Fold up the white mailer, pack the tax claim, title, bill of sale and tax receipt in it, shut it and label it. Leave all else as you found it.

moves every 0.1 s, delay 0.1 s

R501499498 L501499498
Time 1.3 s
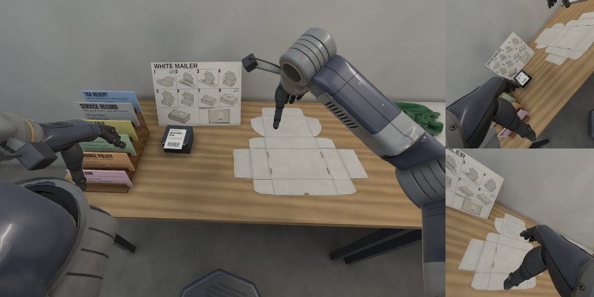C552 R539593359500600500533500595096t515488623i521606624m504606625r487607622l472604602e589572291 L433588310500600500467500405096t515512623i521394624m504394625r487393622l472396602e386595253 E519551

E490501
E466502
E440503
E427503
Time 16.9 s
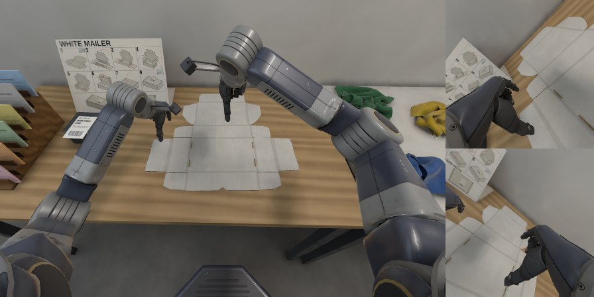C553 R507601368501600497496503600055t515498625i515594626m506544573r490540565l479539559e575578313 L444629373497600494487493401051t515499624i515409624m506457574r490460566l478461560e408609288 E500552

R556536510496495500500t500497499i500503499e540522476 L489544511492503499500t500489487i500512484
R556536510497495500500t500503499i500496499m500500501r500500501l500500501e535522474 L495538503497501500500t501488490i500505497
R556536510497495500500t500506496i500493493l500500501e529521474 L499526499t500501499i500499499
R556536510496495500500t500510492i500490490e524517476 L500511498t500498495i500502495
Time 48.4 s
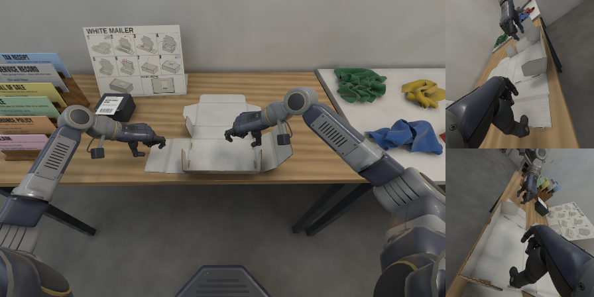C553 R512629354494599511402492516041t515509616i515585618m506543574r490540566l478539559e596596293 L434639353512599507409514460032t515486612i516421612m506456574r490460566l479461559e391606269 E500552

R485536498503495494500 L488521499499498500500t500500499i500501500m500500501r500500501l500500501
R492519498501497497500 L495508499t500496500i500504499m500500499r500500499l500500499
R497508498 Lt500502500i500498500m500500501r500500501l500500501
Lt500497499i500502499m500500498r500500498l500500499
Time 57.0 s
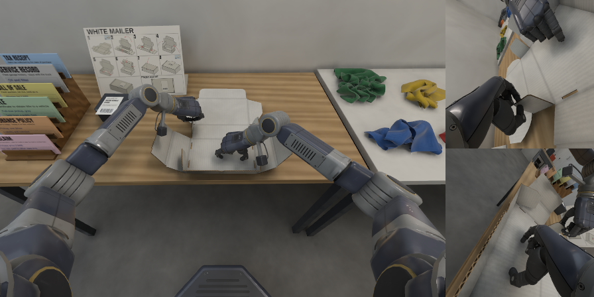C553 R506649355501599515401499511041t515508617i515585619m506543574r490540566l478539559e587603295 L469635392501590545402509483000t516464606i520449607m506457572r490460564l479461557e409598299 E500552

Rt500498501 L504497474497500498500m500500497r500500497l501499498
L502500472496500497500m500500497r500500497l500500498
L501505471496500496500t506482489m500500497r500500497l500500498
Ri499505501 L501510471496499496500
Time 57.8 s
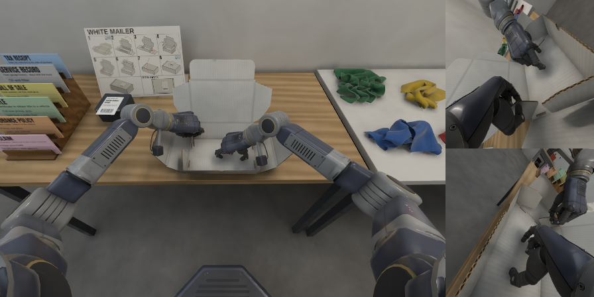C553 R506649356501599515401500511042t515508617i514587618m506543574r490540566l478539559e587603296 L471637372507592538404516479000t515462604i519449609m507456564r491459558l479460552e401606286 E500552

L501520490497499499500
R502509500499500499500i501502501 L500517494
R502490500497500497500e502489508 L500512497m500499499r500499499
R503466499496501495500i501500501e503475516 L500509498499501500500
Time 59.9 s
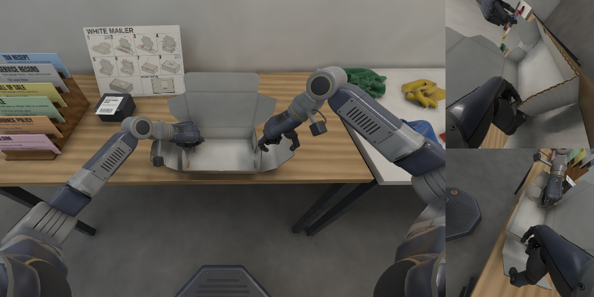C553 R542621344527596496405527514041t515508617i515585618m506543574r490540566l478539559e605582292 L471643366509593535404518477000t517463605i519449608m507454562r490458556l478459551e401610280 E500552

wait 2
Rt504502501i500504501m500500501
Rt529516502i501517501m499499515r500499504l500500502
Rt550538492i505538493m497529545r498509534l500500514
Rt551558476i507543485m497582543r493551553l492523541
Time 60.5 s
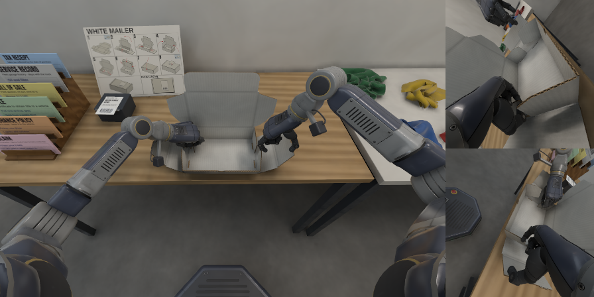C553 R542622344527596496405527514040t525512619i515592620m506542579r490540567l478539560e605582292 L471643366509593535404518477000t517463605i519449608m507454562r490458556l478459551e401610280 E500552

Rt525567462i509536481m499601512r493595530l482566536
Rt490561462i507520486m501574485r495587499l480579509
Rt481538477i504509491l486555487
Rt487517489i502501498m500507494
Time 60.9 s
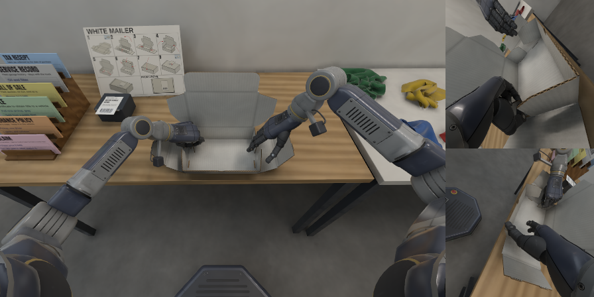C553 R542622344527596496405527514039t573587583i525641601m504641613r483625613l462598602e605582292 L471643366509593535404518477000t517463605i519449608m507454562r490458556l478459551e401610280 E500552

Rt496503499i499483511m500491505r501499500l499503497
Rt502497504i498460513m500468512r502481509l502492505
Rt505493506i497449504m501449507r503459509l507473510
Rt504495504i498460494m501453496r503453499l509461503
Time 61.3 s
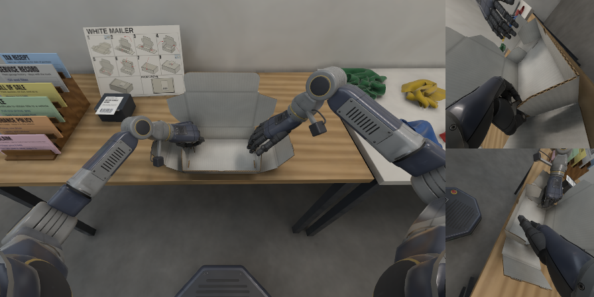C553 R542622344527596496405527514010t560602574i525621612m504634616r484631608l458616592e605582292 L471643366509593535404518477000t517463605i519449608m507454562r490458556l478459551e401610280 E500552

Rt502497502i499481494m500472493r502463492l507466497
Rt501498501i500494497l504479492
Ri500498498m500496498
Rt501499501i500498498l501496498
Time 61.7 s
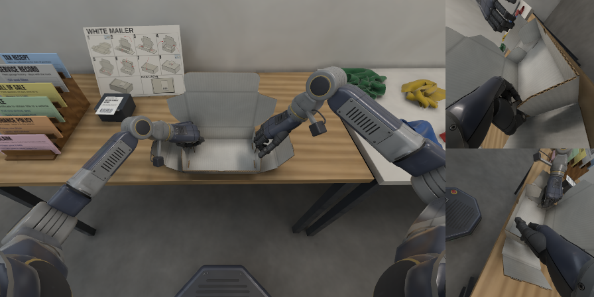C553 R542622344527596496405527514000t564597579i523582607m505586613r487580606l467572593e605582292 L471643366509593535404518477000t517463605i519449608m507454562r490458556l478459551e401610280 E500552

R500506500i500499499
R500516500
R499522504
R497521510
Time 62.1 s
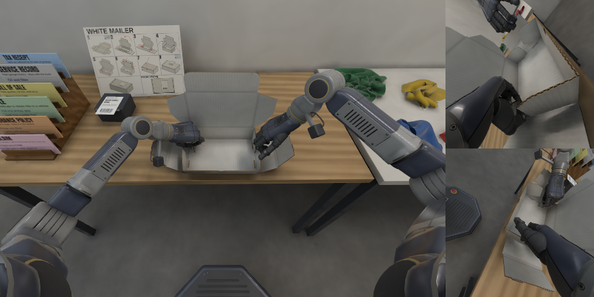C553 R542625344527596496405528514000t565596580i523580605m505585611r487579606l468569591e605584291 L471643366509593535404518477000t517463605i519449608m507454562r490458556l478459551e402610280 E500552

R495517514
R495513515500499500500
R496511514
R497510513
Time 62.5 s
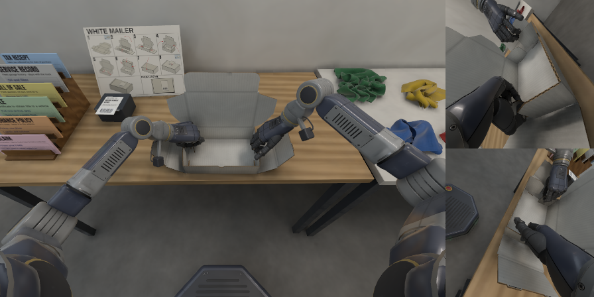C553 R540632350526596497405527514000t565596580i523580605m504583610r487579606l468569591e601587294 L471643366509593535404518477000t517463605i519449608m507454562r490458556l478459551e402610280 E500552

R498509511
R500508508e495497506
R501506505
R501505502
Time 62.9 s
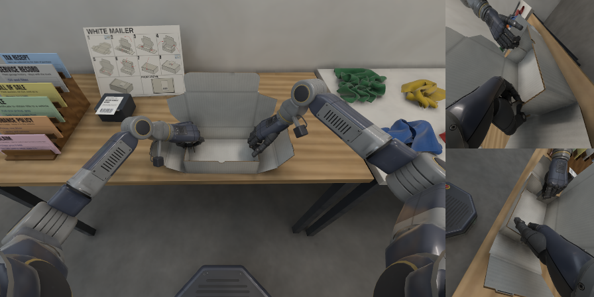C553 R539635355526596497404526513000t565596580i523579604m505584611r487579606l468569591e598587297 L471643366509593535404518477000t517463605i519449608m507454562r490458556l478459551e402610280 E500552

Ri500502502
hold
Ri501503502
hold
Ri501503502 Lt502486493i503513491r500499500
Rr499501501 L501507498t501494497i501506496
L500506499t500501500i500500501r500501500
Ri501503502 L500504499t500502500i500498500r500501500
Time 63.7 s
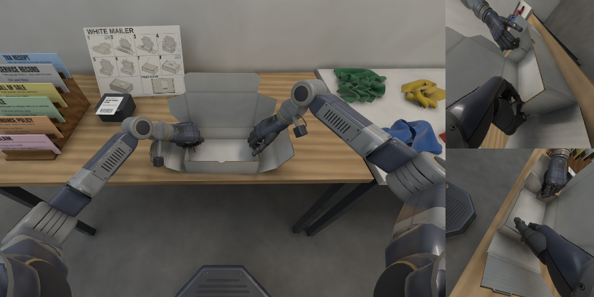C553 R539635356526597497404526514000t565596580i523580604m505584611r487578606l468569591e598587297 L471643366509593535404518477000t517463605i519449608m507454562r490457556l478459551e402610280 E500552

L500501499499500500500t500504501i499497500
L498483499497499499500t500504501i499496500
Rr499500501 L495460498494498497500t500509501i498487500m500500502r500500503l500500502e491481512
Ri501503502 L488444496491497496500t500510500i499487499m500502507r500501504l500501503e486473514
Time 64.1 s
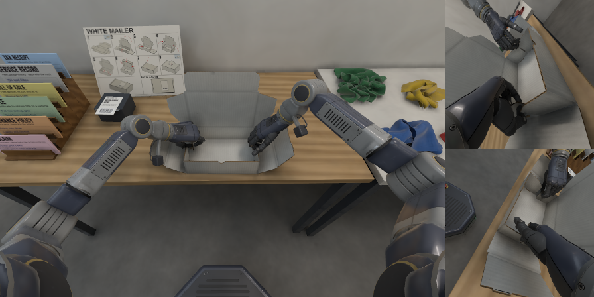C553 R539635356525597497404526514000t565596580i523580605m505584611r487578606l468569591e598587296 L470638365510595531405518475003t517468606i519445608m507454562r490458556l478459551e400607282 E500552

L480441493489497495500t500506500m500502508r500503504l500502506e484471511
Rr499501500 L466451487489497495500t501500500m500500506r500501506e482477500
L452465482489497495500m500500505l500500503e480486487
L452477482490497495500t500498500m500500504l501500502e482491483
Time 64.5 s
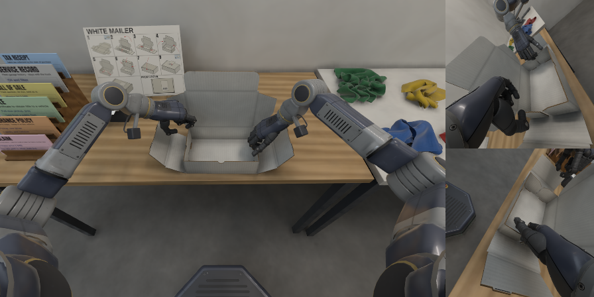C553 R539635356525597497404525514000t565596580i523581606m505584611r487578606l468569591e598587296 L461617362514597519407520469015t517475606i518433607m507456570r490461562l478461557e394598284 E500552

Ri501502501 L460485485493498497500r500500502
L476492491496499499500
L490497496l500500501
Ri501501500 L498500499499500500500
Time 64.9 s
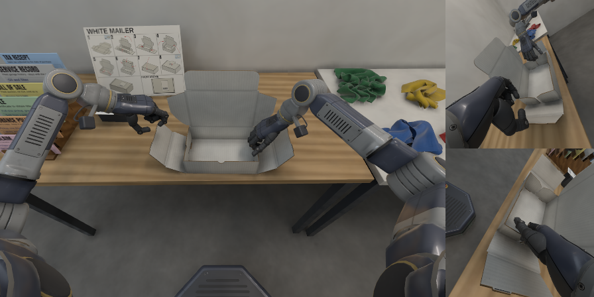C553 R539635356525597497404525514000t565596580i523581606m505584611r486578606l468569591e598587296 L445610355519598509409521464013t517473606i518433607m507456574r490460566l479461559e388595277 E500552

hold
hold
Rr500502501
hold
Ri500500501
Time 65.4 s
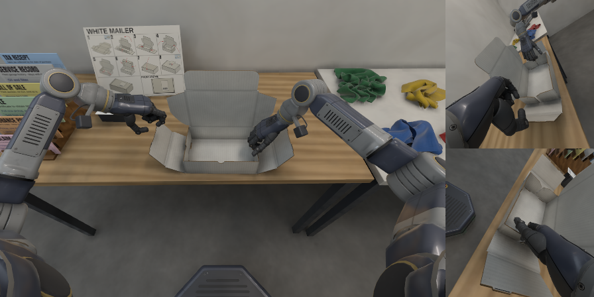C553 R539635356525597498404525514000t565596580i524581605m505584611r487578605l468569591e598587296 L444610355519598508409521463013t517473606i518433607m507456574r490460566l479461559e388595277 E500552

Ri499500500 L501499498
hold
hold
hold
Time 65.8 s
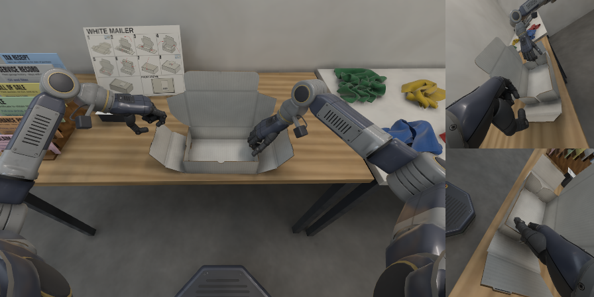C553 R539635356525597498404525514000t565596580i523581605m505584611r487578606l468569591e598587296 L445610354519598508409521463013t517473606i518433607m507456574r490460566l479461559e388595277 E500552

Lt500500501i499499502
Ri501500501 Lt501504507i499493509m499500507r500500503l500501501
Lt501516516i500480517m498490531r500502517l501503511
Rr500501501 Lt499530516i501469514m498462547r497479547l500495533
Lt499530509i503474506m498441539r495445551l496465546
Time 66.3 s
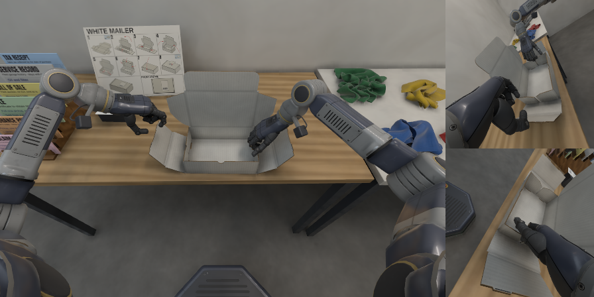C553 R539635356525597498404525514000t565596580i523580605m505584611r487578606l468569591e598587296 L444610354519598508409521463024t518479615i516423619m506456586r491462572l479462563e388595277 E500552

Lt499522501i504487500m499449518r496441534l491437531
Rr499501501 Lt498511498i503494499m500477502r500459508l492445509
Ri500501500 Li502496499m500491499r502480498l498472495
Lr501489498l501489495
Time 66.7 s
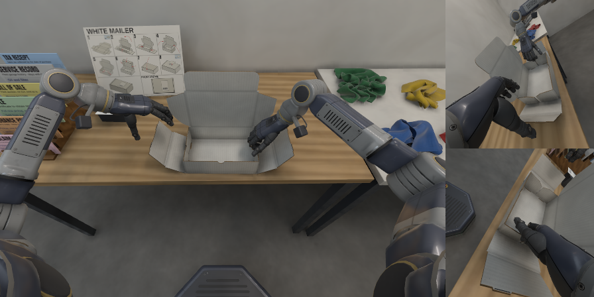C553 R539635356525597498404525514000t565596580i523580605m505584611r487578606l468569591e598587296 L445610354519598508409521463096t516510624i520397625m504397625r486404623l471406608e388595277 E500552

Lm500497500
Lr500498500
hold
Ll499498499
hold
Lt500496502i500502501m500504501r500503500l500501501
L487504495501497496500i500504501r500505500
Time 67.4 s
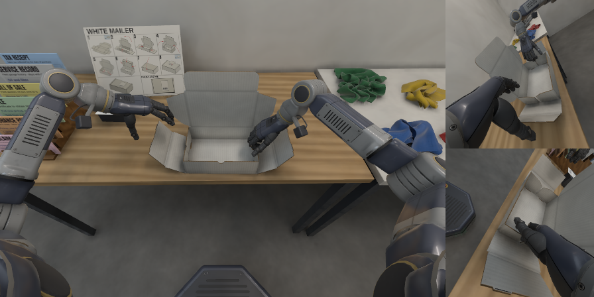C553 R539635356525597498404525513000t565596580i523580605m505584611r487578606l468569591e598587296 L444610354519598508409521463096t515512623i521394624m504394625r487393622l472396603e388595277 E500552

Ri501501501 L466511486504492490500t500496501i500505501m500501500r500501500l500501500
L454522482507489487500t500495501i500506501m500504500r500504500l500502501e503536449
L455534483507489487500i500503500r500504500l500501501
L468541488505493491500t500498500m500504500
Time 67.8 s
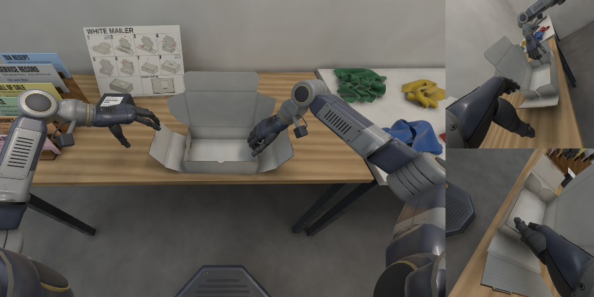C553 R539635356525597498404525514000t565596580i523580605m505584611r487578606l468569591e598587296 L430617349532593518419537455091t515506624i521401626m504399626r487398622l472399604e390610258 E500552

L484541495502497495500t500496501i500502500m500499500r500502500l500503501
L502533500501502497500t500501500i500501500m500499500
L517520502502507497500t500501500i500499500m500501500
Ri500501501 L525507504501511498500i500499500e501497515
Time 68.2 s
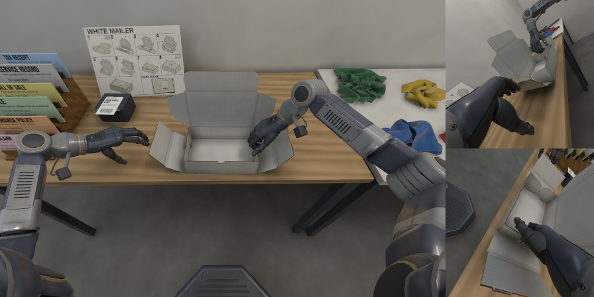C553 R539635356525597498404525514000t565596580i523580605m505584611r487578606l468569591e598587297 L425631348539589523424545454087t515503625i521403625m504400626r488401622l473404606e396616254 E500552

L526496506500514500500e495489523
L526490507500515501500e495486528
L527489506500516500500i500501500l499498499e497486530
L528491506500515501500t500499500r500502500e500486530
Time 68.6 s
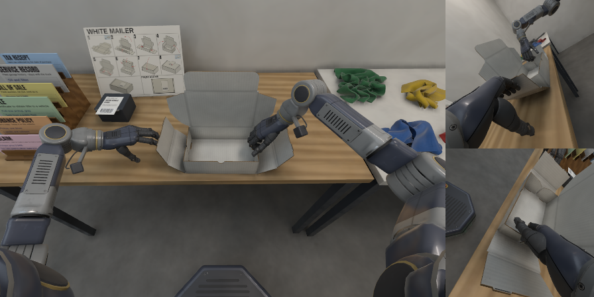C553 R539635356525597498404526514000t565596580i523581605m505584611r487578606l468569591e598587296 L436632350544588516417547470088t515505625i521402625m504401626r488401622l473405607e395613263 E500552

L529494506500514502500t500492501i500504501m500502500r500504500l499499500e502487530
L529495506500514503500t500483502i500508501m500505500
L529495506500514504500t501473501i500513501m500508500r500504500l500501500
Ri501501501 L525496504500510504500t501480500r500503500
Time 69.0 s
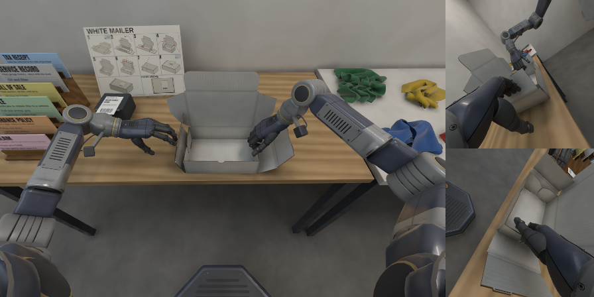C553 R539635356525597498404525514000t565596580i523580605m505584611r487578606l468569591e598587296 L448628352544590505411544490076t515497626i521408626m504404626r488405622l472405607e396607276 E500552

L518498501500504504500t501482497i500510500m500506500r500505500l500503501
L513499499500500504500t500488495i500509498m500509499r500504500l500502501
L512499499500499504500t499512499i500500499m500507500r500509500l500505502
L512499499500500504500t499521500i500492499m500502500r500504500l500504501
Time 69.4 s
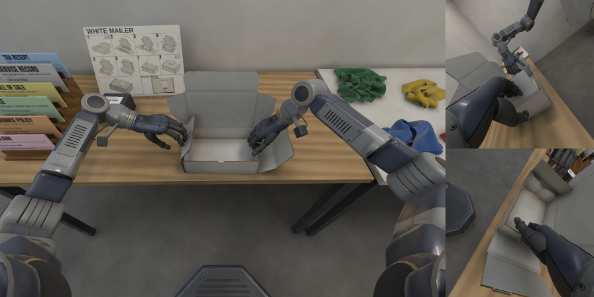C553 R539635356525597498404525514000t565596580i523580605m505584611r487578606l468569591e598587296 L456627353539592501408539498038t516471624i521422626m504414625r488410622l472408608e398604282 E500552

L512499500500500504500t499514501i500496500m500502501r500506500l500504501
L512500500500500503500t500506500i500495500m500500501r500502500l500503500
Rr499501500 L512503499500500503500t500499500i500498500m500501500r500501500l500501500e501497504
L511506499500500503500i500498500m500501500r500502500l500501500e501497504
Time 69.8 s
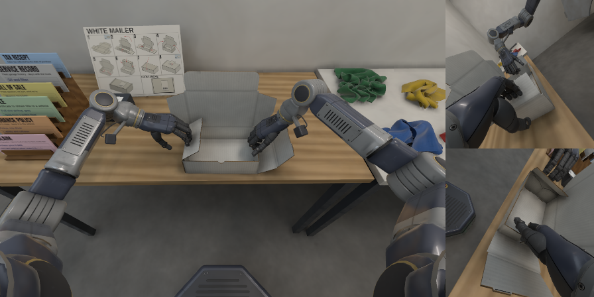C553 R539635356525597498404525514000t565596580i523580605m505584611r487578606l468569591e598587296 L461627353534594501406534498054t515488624i521420625m504419626r488417622l472414609e399603284 E500552

L511507499500500503500i501500500m500501500r500501500
L511507500500500503500t500497500i500501500r500505500l500506500
L510507499500500503500t500490499i500505500m500501500r500507500l500508500
L510507499500500503500t501482498i499510499m500503500
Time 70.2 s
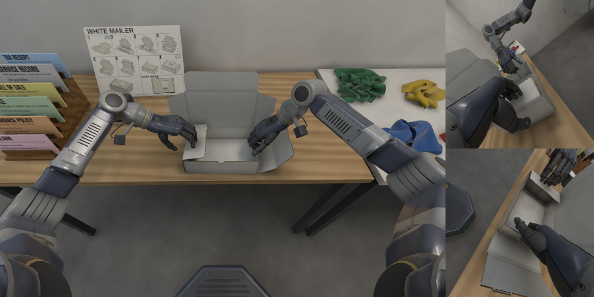C553 R539635356525597497404526514000t565596580i523580605m505584611r487578606l468569591e598587296 L466629353530596501405530498049t515486624i521421625m504422624r488420622l472418610e400603286 E500552

L510508499499500503500t502474494i500515497m500506499
Ri501501500 L507506500499500503500t502478495i500513498m500508499
Lt499508502i500496501m500500501
Rr500501501 Lt499515503i500492502
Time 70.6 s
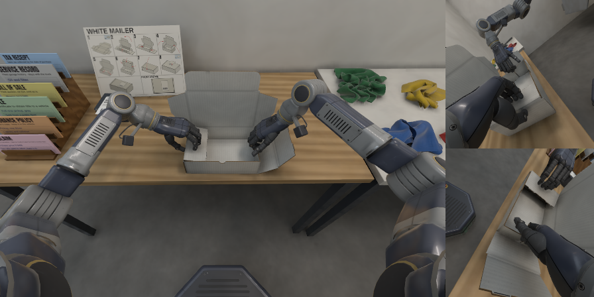C553 R539635356525597498404526514000t565596580i523580605m505584611r487578606l468569591e598587296 L468632353526597500403526497025t516469622i521431624m504428624r488425622l472422609e401603287 E500552

L502502499t498517502i500491502
Lt500506501i500497501m500498501
L500501499t500499500i500501500
L500501500500500502500t500498500i500501500m500497501r500499500l500499500
